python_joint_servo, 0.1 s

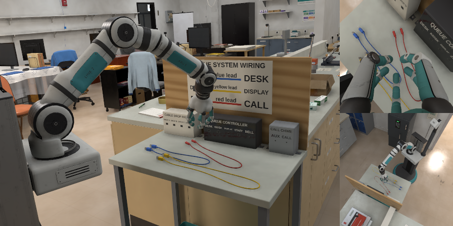R joints 1 41 83 32 53 56, 709 93 1020, 12 42 -90, 27 -89 -38, 38, tips 0 -27 147, 26 -8 146, 16 22 146, -16 22 146, -26 -8 146. Torso joints 736. Base. Camera -148 -998 1467, 52 81 -28, 82 -56 -7
arm.servo_j([0.024, 0.717, 1.454, 0.561, 0.931, 0.971])
arm.gripper.move(0.038)
arm.move_thumb(0.000, -0.027, 0.147)
arm.move_index(0.026, -0.008, 0.146)
arm.move_middle(0.016, 0.022, 0.146)
arm.move_ring(-0.016, 0.022, 0.146)
arm.move_little(-0.026, -0.008, 0.146)
torso.move(0.736)
base.move(0.000, 0.000, 0.000)

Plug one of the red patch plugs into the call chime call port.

arm.servo_j([0.014, 0.764, 1.428, 0.665, 0.916, 1.049])
arm.move_thumb(0.000, -0.027, 0.146)
arm.move_index(0.026, -0.008, 0.147)
arm.move_little(-0.026, -0.008, 0.147)
